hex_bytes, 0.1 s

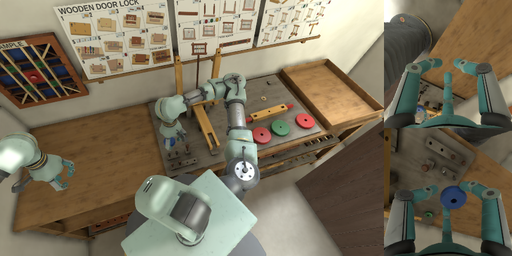R -81 790 464, 0 100 0, -96 0 -26, 53, tips 0 -31 145, 33 15 146, -34 15 146. L -465 706 247, 0 100 0, -100 0 8, 27, tips 0 22 146, 19 -11 146, -19 -11 146. Base. Camera 1780, 1 83 56, 100 -2 0

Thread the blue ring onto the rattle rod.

8007F8800800800800BB18008008008008008008008008007FD7F77FC800800800CF0800800800800800800800800800806815805
